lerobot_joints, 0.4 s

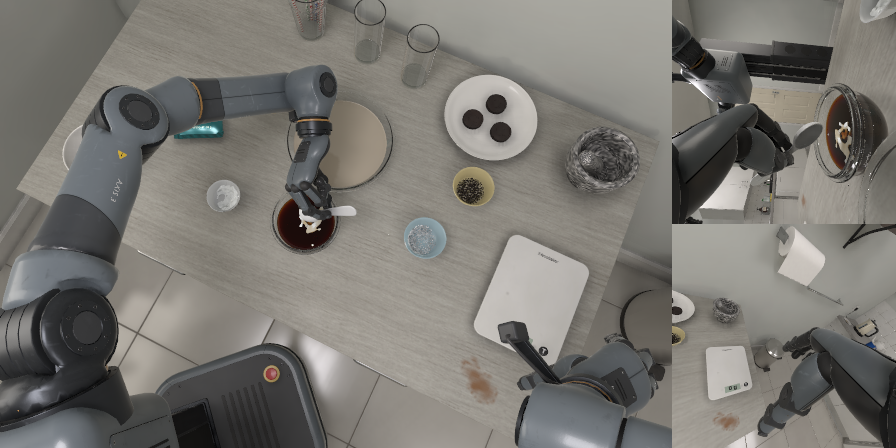R joints 92 45 -66 84 -113 80 -121, 619 4 405, 0 0 -100, 100 0 0, 96, tips 17 -13 122, 29 106 123, 6 107 125, -18 107 121. L joints 29 72 -70 56 -25 101 -11, 414 365 120, 24 -75 -62, 80 51 -31, 0, tips 17 -40 124, 24 -55 125, 6 -53 123, -14 -43 57. Torso joints 713. Camera 364 109 1053, 6 23 -97, 95 -32 -1
{"right_j1.pos": 91.8, "right_j2.pos": 45.1, "right_j3.pos": -66.4, "right_j4.pos": 84.0, "right_j5.pos": -113.0, "right_j6.pos": 80.3, "right_j7.pos": -121.0, "right_grip.pos": 100, "right_thumb_x.pos": 16.8, "right_thumb_y.pos": -12.7, "right_thumb_z.pos": 121.9, "right_index_x.pos": 29.1, "right_index_y.pos": 106.0, "right_index_z.pos": 123.5, "right_middle_x.pos": 5.6, "right_middle_y.pos": 107.0, "right_middle_z.pos": 124.6, "right_ring_x.pos": -18.0, "right_ring_y.pos": 106.8, "right_ring_z.pos": 121.1, "left_j1.pos": 29.0, "left_j2.pos": 71.7, "left_j3.pos": -70.4, "left_j4.pos": 55.8, "left_j5.pos": -24.6, "left_j6.pos": 101.1, "left_j7.pos": -10.8, "left_grip.pos": 0, "left_thumb_x.pos": 17.0, "left_thumb_y.pos": -39.7, "left_thumb_z.pos": 123.7, "left_index_x.pos": 24.2, "left_index_y.pos": -55.3, "left_index_z.pos": 124.6, "left_middle_x.pos": 5.6, "left_middle_y.pos": -53.3, "left_middle_z.pos": 123.4, "left_ring_x.pos": -13.5, "left_ring_y.pos": -42.6, "left_ring_z.pos": 56.9, "t1.pos": 713.3}

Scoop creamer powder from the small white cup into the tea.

{"right_j1.pos": 91.8, "right_j2.pos": 45.2, "right_j3.pos": -66.4, "right_j4.pos": 84.2, "right_j5.pos": -113.0, "right_j6.pos": 80.4, "right_j7.pos": -120.9, "right_grip.pos": 100, "right_thumb_x.pos": 16.8, "right_thumb_y.pos": -12.7, "right_thumb_z.pos": 121.9, "right_index_x.pos": 29.1, "right_index_y.pos": 105.9, "right_index_z.pos": 123.5, "right_middle_x.pos": 5.6, "right_middle_y.pos": 107.0, "right_middle_z.pos": 124.6, "right_ring_x.pos": -18.0, "right_ring_y.pos": 106.8, "right_ring_z.pos": 121.1, "left_j1.pos": 22.4, "left_j2.pos": 82.6, "left_j3.pos": -67.2, "left_j4.pos": 67.6, "left_j5.pos": -25.9, "left_j6.pos": 99.8, "left_j7.pos": -21.5, "left_grip.pos": 0, "left_thumb_x.pos": 18.7, "left_thumb_y.pos": -51.8, "left_thumb_z.pos": 119.1, "left_index_x.pos": 24.3, "left_index_y.pos": -49.4, "left_index_z.pos": 122.0, "left_middle_x.pos": 5.6, "left_middle_y.pos": -47.1, "left_middle_z.pos": 120.2, "left_ring_x.pos": -13.4, "left_ring_y.pos": -42.4, "left_ring_z.pos": 57.3, "t1.pos": 713.3}
